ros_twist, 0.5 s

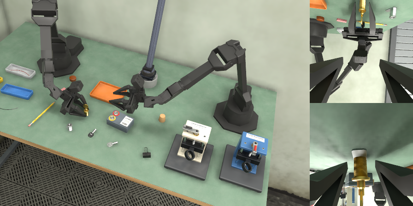R 325 -179 19, -14 74 -66, -98 -19 -1, 38. L 316 -48 157, 9 -97 -23, 100 9 1, 50. Camera 1203 338 1106, -69 -16 -71, -32 94 9

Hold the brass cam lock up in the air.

right_twist: {linear: {x: 0.001, y: 0.002, z: -0.003}, angular: {x: 0.00, y: 0.00, z: -0.01}}
right_gripper: {position: 0.037}
left_twist: {linear: {x: 0.000, y: -0.001, z: 0.001}, angular: {x: 0.00, y: 0.00, z: 0.00}}
left_gripper: {position: 0.050}
